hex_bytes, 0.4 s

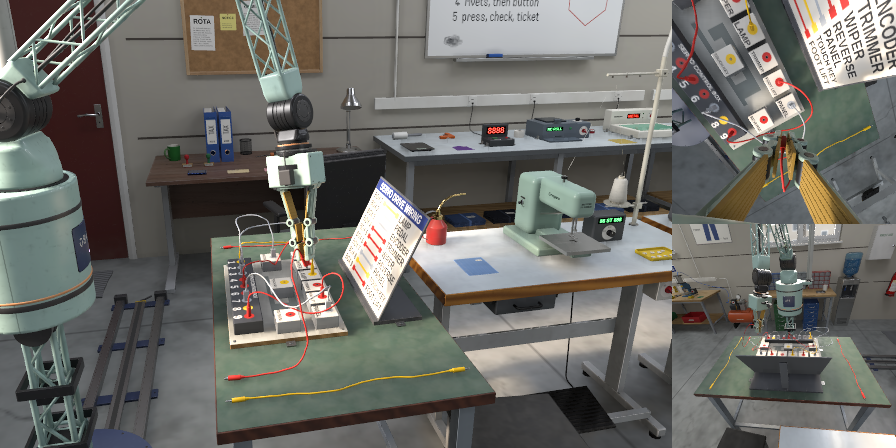R -79 529 1289, 10 97 -20, 91 -17 -39, 10. Base. Camera 1556, 0 34 94, 100 0 0

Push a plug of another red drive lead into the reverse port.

86B5F79EC86B551598F74800800800
